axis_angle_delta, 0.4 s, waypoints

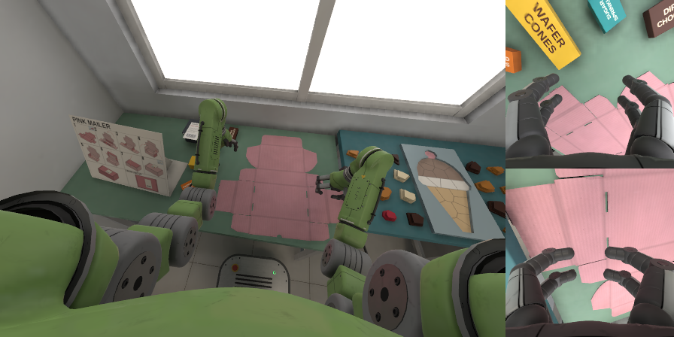R 444 -267 871, 2 24 -97, 10 97 24, 39, tips 18 -28 130, 18 28 130, -18 28 130, -18 -28 131. L 569 191 903, 3 0 -100, 80 -60 2, 94, tips 18 57 147, 18 -54 147, -18 -53 147, -18 55 147. Base. Head 6 58. Camera 102 7 1554, 53 6 -85, 11 -99 0

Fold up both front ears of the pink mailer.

right position: -0.1 0.0 0.1; gripper: 3.9; thumb: 0.0 0.0 0.0; index: 0.0 0.0 0.0; middle: 0.0 0.0 0.0; ring: 0.0 0.0 0.0
left position: -2.4 -2.4 -0.8; rotation: -0.22 0.02 -0.98 16.5; gripper: 6.8; thumb: 0.0 -1.1 -0.1; index: 0.0 1.8 -1.2; middle: 0.0 1.9 -1.2; ring: 0.0 -1.6 -0.8
base: 0.0 0.0 0.0
